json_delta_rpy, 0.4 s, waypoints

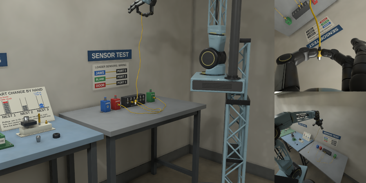R 615 -254 1606, 55 -25 -80, 78 50 38, 5, tips 0 -17 157, 30 95 176, 0 11 159, -30 95 176. Base. Camera 3 1891 1397, 28 -94 -17, -96 -29 0

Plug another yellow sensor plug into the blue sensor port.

{"arm": {"position": {"x": 13.3, "y": 16.2, "z": -156.0}, "rotation": {"roll": -3.3, "pitch": 2.4, "yaw": 7.5}, "grip": 0.00, "thumb": {"thumb_x": 0.0, "thumb_y": 17.4, "thumb_z": -11.5}, "index": {"index_x": 0.0, "index_y": -0.3, "index_z": 0.1}, "middle": {"middle_x": 0.0, "middle_y": -26.5, "middle_z": -17.9}, "ring": {"ring_x": 0.0, "ring_y": -0.3, "ring_z": 0.1}}, "base": {"forward": -0.1, "left": 0.0, "turn_left": 0.0}}
